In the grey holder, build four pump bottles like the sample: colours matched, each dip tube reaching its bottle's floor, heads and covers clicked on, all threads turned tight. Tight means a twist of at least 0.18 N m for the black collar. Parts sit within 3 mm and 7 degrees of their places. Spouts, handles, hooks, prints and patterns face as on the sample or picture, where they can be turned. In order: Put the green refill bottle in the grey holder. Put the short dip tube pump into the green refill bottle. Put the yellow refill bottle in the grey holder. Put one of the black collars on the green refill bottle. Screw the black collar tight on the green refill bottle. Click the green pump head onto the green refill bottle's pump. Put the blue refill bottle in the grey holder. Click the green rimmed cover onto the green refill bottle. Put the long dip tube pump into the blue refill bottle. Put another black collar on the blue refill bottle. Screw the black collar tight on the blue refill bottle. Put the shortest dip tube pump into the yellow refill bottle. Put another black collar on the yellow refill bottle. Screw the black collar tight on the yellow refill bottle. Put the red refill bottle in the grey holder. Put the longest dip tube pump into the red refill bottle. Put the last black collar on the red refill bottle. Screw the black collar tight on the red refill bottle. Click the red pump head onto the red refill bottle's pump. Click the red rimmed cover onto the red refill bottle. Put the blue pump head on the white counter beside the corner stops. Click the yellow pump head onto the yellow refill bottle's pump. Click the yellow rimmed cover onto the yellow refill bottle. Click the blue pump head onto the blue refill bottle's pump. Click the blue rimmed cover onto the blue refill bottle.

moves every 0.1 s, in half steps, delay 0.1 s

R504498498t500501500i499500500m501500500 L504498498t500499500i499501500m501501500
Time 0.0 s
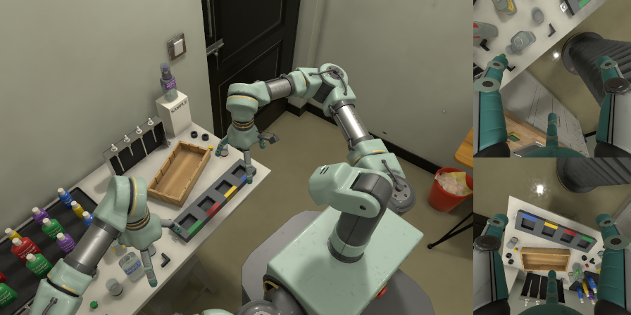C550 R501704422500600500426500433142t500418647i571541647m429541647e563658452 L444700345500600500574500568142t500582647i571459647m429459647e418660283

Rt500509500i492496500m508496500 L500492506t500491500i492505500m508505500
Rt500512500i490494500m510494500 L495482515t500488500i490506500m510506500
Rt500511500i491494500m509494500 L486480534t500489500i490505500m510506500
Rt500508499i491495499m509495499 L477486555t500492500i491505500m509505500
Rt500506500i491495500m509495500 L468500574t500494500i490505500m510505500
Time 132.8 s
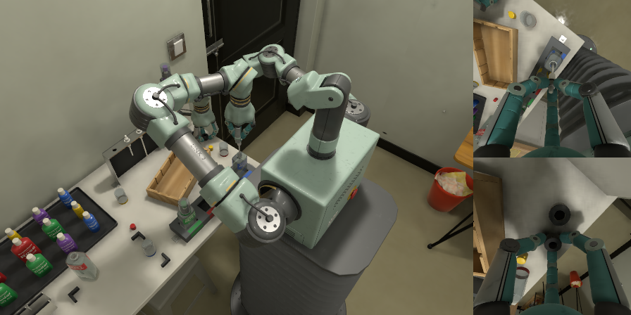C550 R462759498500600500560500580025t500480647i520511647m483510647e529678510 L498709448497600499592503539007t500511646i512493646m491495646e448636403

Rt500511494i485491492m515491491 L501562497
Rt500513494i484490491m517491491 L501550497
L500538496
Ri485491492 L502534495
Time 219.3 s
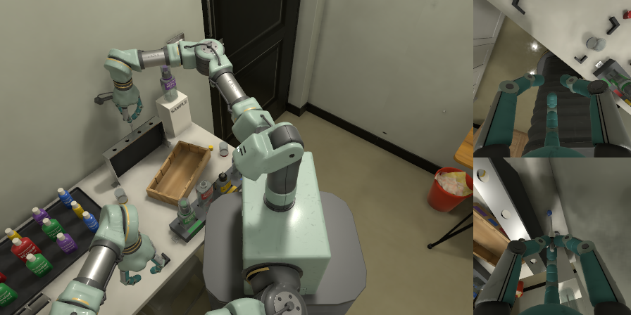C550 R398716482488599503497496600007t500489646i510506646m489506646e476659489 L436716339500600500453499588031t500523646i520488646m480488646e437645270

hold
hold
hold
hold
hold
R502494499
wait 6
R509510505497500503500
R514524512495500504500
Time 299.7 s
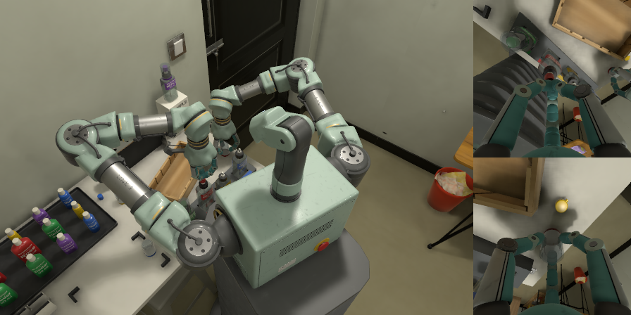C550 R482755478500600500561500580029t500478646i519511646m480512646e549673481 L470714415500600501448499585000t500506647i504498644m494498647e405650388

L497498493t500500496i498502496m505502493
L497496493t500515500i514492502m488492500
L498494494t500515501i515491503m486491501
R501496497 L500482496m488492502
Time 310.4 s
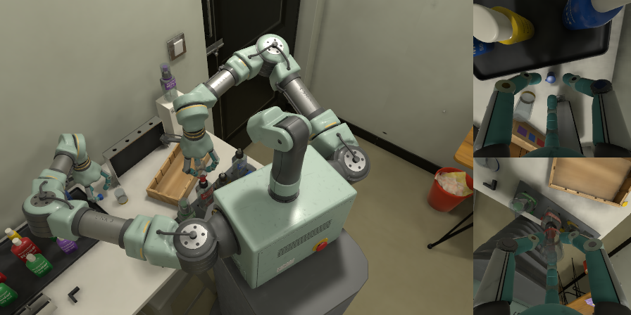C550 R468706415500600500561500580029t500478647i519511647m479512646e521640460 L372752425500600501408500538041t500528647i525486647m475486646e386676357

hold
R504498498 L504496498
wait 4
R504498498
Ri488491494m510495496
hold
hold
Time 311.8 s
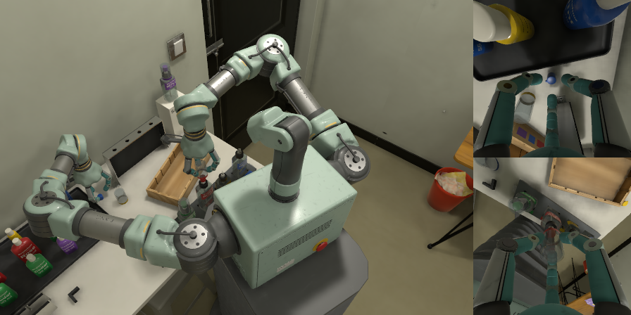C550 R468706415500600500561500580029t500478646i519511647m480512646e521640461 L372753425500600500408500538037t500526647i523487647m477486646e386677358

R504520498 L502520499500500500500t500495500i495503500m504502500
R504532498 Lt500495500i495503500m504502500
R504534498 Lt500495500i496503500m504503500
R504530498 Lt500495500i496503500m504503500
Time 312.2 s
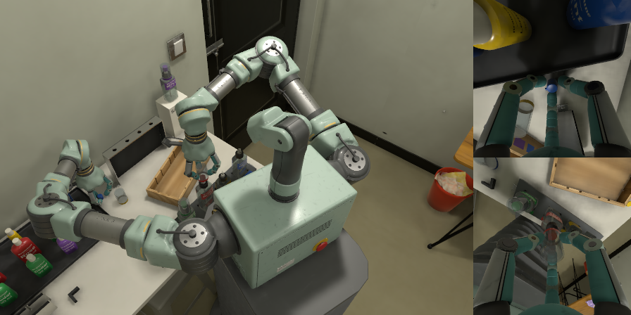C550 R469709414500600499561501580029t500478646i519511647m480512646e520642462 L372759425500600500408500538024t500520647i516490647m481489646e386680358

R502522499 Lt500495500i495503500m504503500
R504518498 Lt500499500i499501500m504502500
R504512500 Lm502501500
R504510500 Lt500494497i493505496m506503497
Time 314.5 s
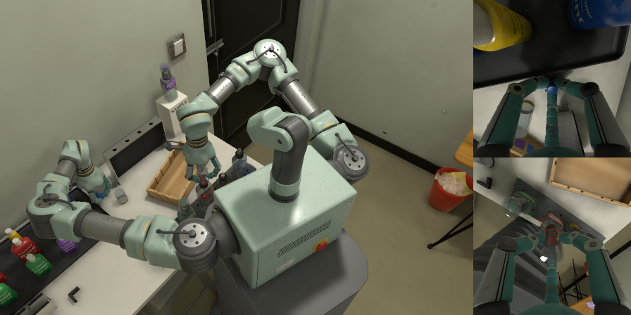C550 R469713414500600499561501580029t500478646i519511647m479512646e520644462 L372759425500600500408500538013t500513646i511493646m486492646e386680358

R497500499498500494500
R497502499
R502504499
R504506498
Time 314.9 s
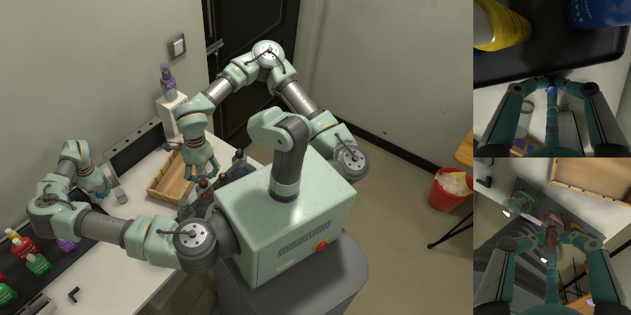C550 R468714414503600498561500580029t500478646i519511647m479512646e519645462 L372759425500600500408500538013t500513646i511493646m486492646e386680358

R504510498
R504512498
R504512498
hold
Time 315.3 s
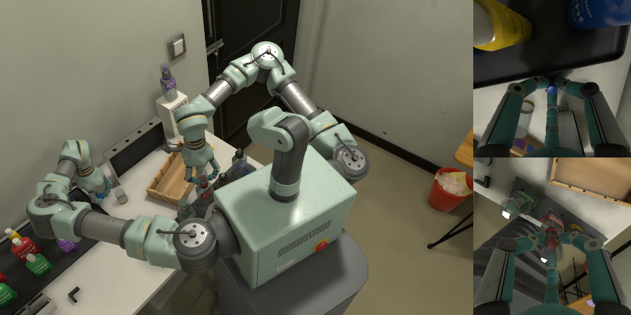C550 R468716414502600498561500580029t500478646i519511647m479512646e518646462 L372759425500600500408500538013t500513646i511493646m486492646e386680358

Ri489491495m511495496
hold
hold
R504508498t501515493i482488490m517490491
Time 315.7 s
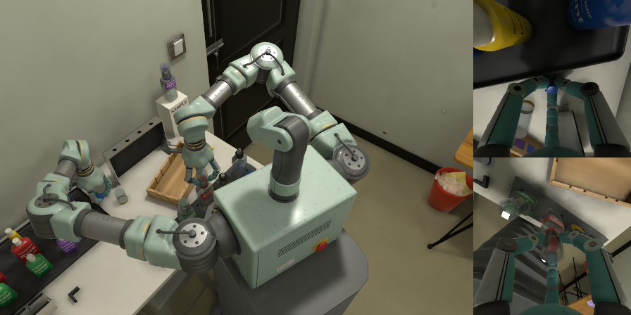C550 R468717414502600498561500580029t500478646i519511647m480512646e518647462 L372759425500600500408500538013t500513646i511493646m486492646e386680358

R504518498t501521490i475484485m523486487
R504526498i474484484
R502528499t501521490m522486487 Li489508494m511507494
R502528499
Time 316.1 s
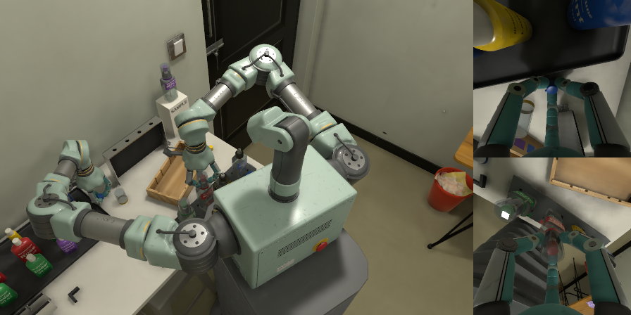C550 R468720414503600498561500580028t500478646i519510647m481512645e518648462 L372759425500600500408500538013t500513646i511493646m486492646e386680358

R504528498t501520490
R504530500t501523488i472483481m525484484
R503534501t500525487i468482478m529482481
Rt500527485i466480475m531481479
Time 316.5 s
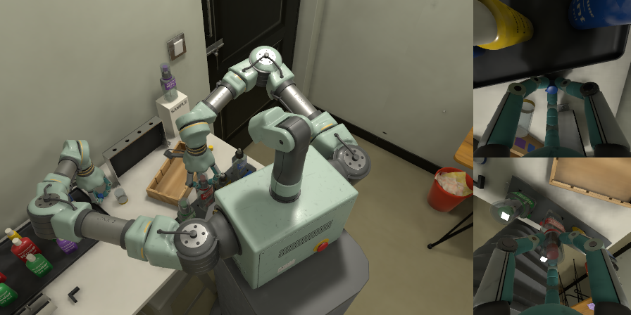C550 R468722414501600498561501580027t500479645i518511646m480512645e517650463 L372759425500600500408500538013t500514646i511493647m486492646e386680358

R503532501
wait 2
R504512500
R504498500
R504496500
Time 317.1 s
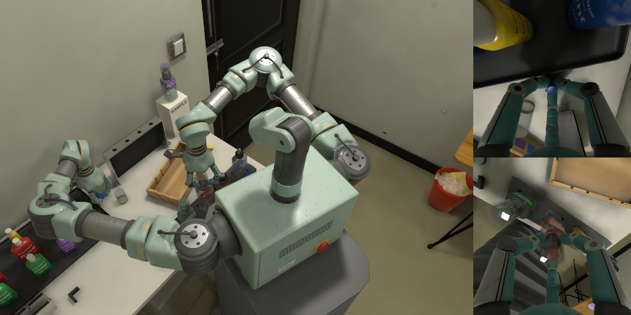C550 R468722414501600498561501580027t500480645i518511645m480513644e517650463 L372759425500600500408500538013t500514646i511493647m486492646e386680359

hold
R506498498
hold
hold
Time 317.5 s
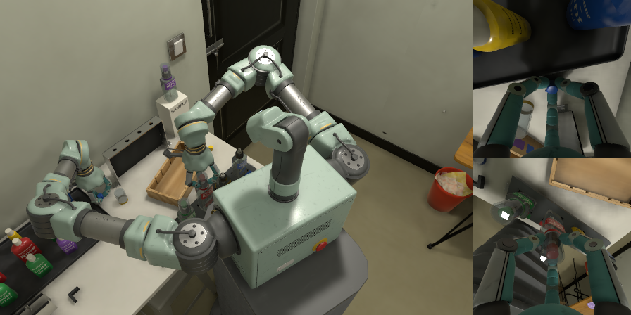C550 R468721414502600498560500580027t500479645i518511646m480513645e517650463 L372759425500600500408500538013t500514646i511493647m486492646e386680358

Rt500524488i469481479m529482482
Rt500519491i475485485m523486487
Rt500514494i481488490m518489491 L502494499
R504496498t500505498i493496497m507496498 L504474498
R504492498t500500499i500501500m500501500 L504450498
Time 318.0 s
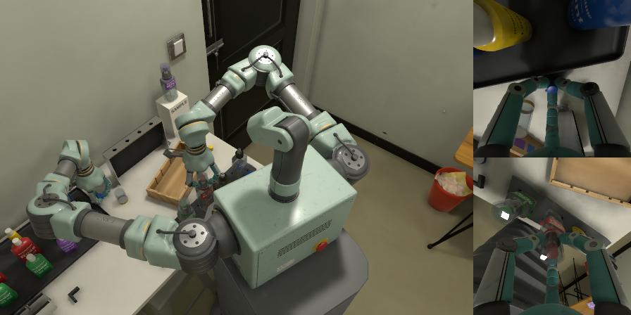C550 R468721414502600498560500580028t500479646i518511646m480512645e517650463 L372759425500600500408500538013t500514646i511493647m486492646e386680358

R504476498t500498500i501501500m499501500 L504430498
R504458498t500498499i502501499m498501499 L506424500
R502438499t500497499i503501499m497502499 L526430494
R504430500t500494500i507503500m494503500 L548438486500502500500e499462487
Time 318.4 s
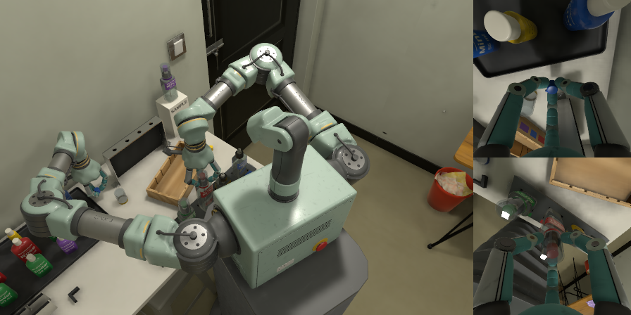C550 R468718414502600498560500580033t500476646i520513646m478514646e518647462 L372749425500600500408500538013t500514646i511493647m486492646e386675357

R509428505t500494501 L584442478
R516432513t500495501m498501501 L611442476500504500500
R537440537 L633442477
R559448560m500499501e577478533 L642444482499504498500t500490495i487508492m513507492
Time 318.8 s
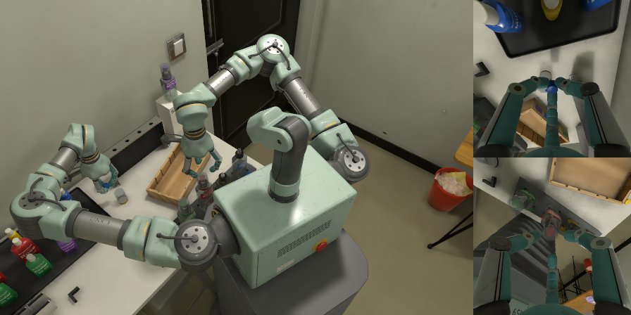C550 R469705415502600498560500580046t500470646i526516646m473516646e521640461 L387738421500600500408500540013t500514646i511493647m486492646e386668352

R580456584e603486546 L647446489499506498500t500489494i486509491m515508491
R591464594 L650450496t500487494i484510490m516509491
R594470597502500499500 L650452501498506501500
R596476597 L649454505497506499500
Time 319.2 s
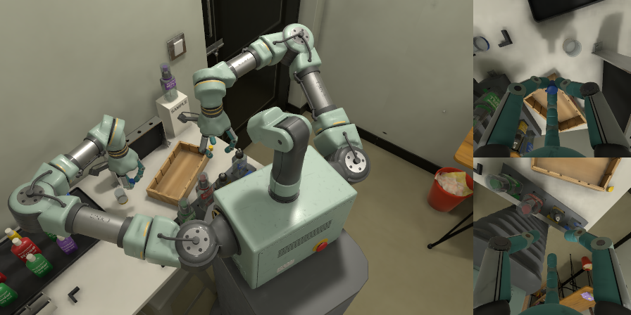C550 R483698430502600498561501580046t500469646i527516646m473516647e538636468 L412729420500600500409500542012t500513646i511493646m487493645e386663353

R594478597503500501500 L648456512499508498500
R594482597 L648458517499506498500t500489494i486509491m514508492
R595486599 L647460526500506500500t500490495i488508493m512507493
R597490598 L647462532499506498500t500491496i489507494m511506495
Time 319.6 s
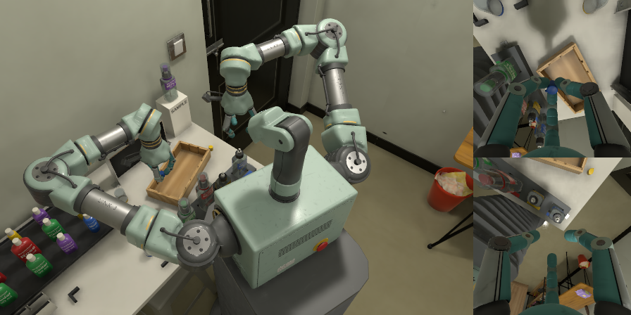C550 R499694447501600499561500580046t500469646i527516646m473516647e561636473 L438721422499600500411500546012t500513646i511493646m487493646e391659367

R597492598 L646464539499508498500
R595494599503500501500 L644468544e585474616
R594498597 L640470550500506500500m511506494e597474614
R594504595 L638472556502506499500
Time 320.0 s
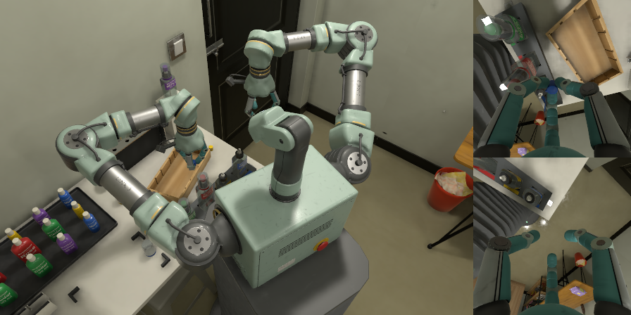C550 R516693465501600499561500580046t500469646i527516646m473516647e583638473 L463716429500600499413500549012t500514647i511493646m487492646e404654388

R590512593 L634476562502506499500
R583520585 L629482566
R562530567 L613492564499504498500
R542534543 L593502557t500490495i488507493
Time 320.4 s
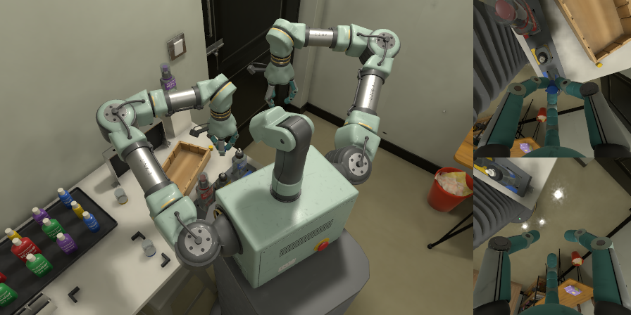C550 R532696482500600499561500580046t500469646i527516646m473516647e599643470 L487712441499600499415500552012t500514647i511493646m487493646e423651406

R519524520 L561514542t500489494i487508492m513508492
L535518527t500490495i488507493m511507493
L515514511t500491496i489507494m511506494
hold
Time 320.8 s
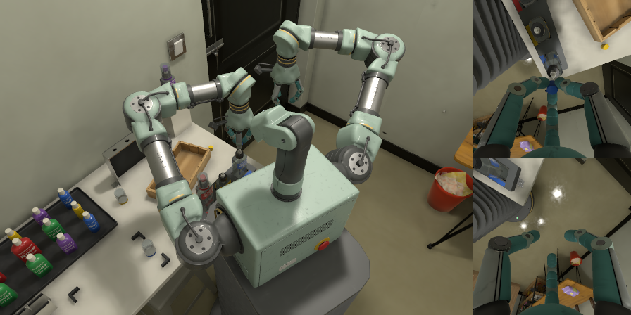C550 R536700487501600499561500580046t500469646i527516646m473516647e603646470 L498714448500600498415501553012t500513646i511493646m487493646e436652415

hold
hold
hold
hold
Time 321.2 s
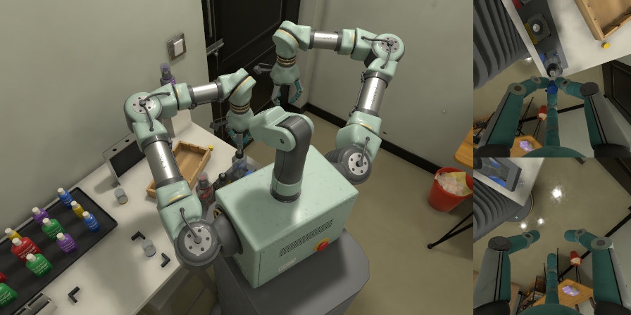C550 R536700486501600500561500580046t500469646i527516646m473516647e603646470 L499715449500600499415501553012t500514647i511493646m487493646e437653416

hold
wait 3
R498498496 L498498494
R496496495 L495498493
hold
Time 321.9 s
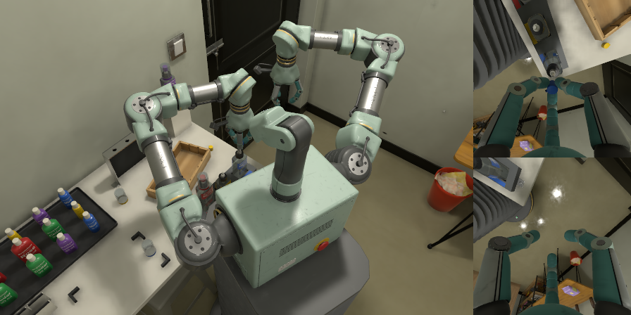C550 R536700486501600500561500580046t500469646i527516646m473516647e603646470 L499715449500600499415501553012t500514647i511493646m487493646e437653415

hold
hold
hold
hold
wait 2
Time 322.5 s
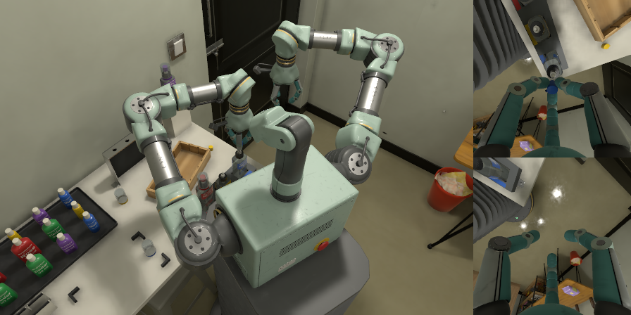C550 R535700486501600500561500580046t500469646i527516646m473516647e603646470 L498715448500600499415501553012t500514647i511493646m487493646e436653415

L499512498506508504500
L499526498508512508500
L501532497507512506500
L501524497
L499516498
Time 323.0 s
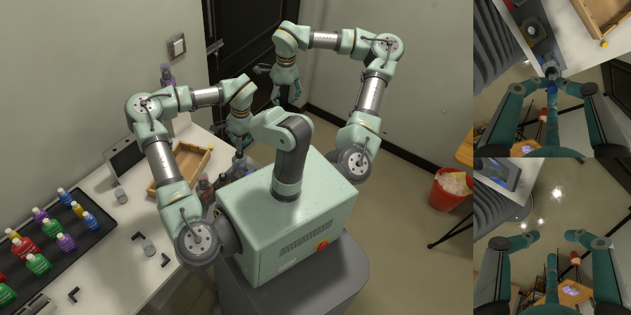C550 R535700486501600500561500580046t500469646i527516646m473516647e603646470 L498719449497600502418496557012t500514647i511493646m487493646e437654416

L499510498
L498510496t500490495i489508494
R498498496 L498512496t500489494i487509492m513507493
Lt500488493i486509491m514508492
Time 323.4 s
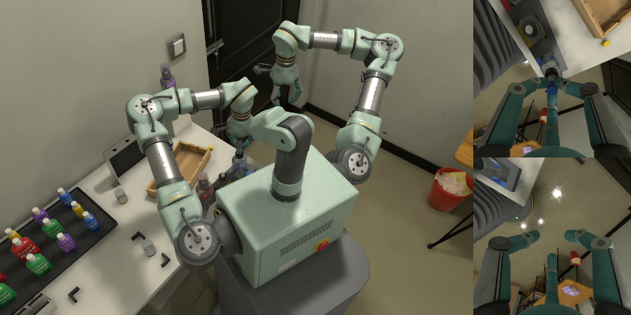C550 R535700486501600500561500580046t500469646i527516646m473516647e603646470 L498721449497600503419496558012t500513646i511494646m487493646e437655416

Lt500487493i485509491m515509491
Lt500488494
hold
hold
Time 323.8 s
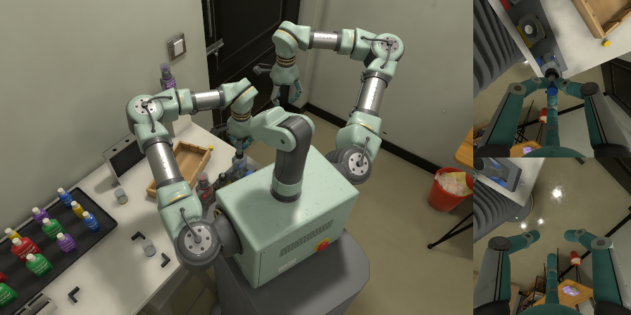C550 R535700486501600500561500580046t500469646i527516646m473516647e603646470 L498721449497600503419496558011t500513646i511494646m487493645e437655416

L498494496
L498482496
L498470496
L498464496
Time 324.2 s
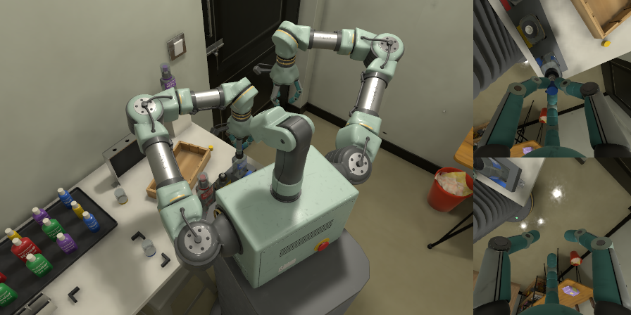C550 R535700486501600500561500580046t500469646i527516646m473516647e603646470 L498721449497600502419496558011t500513646i511494646m487493645e437655416

L498472496
hold
hold
hold
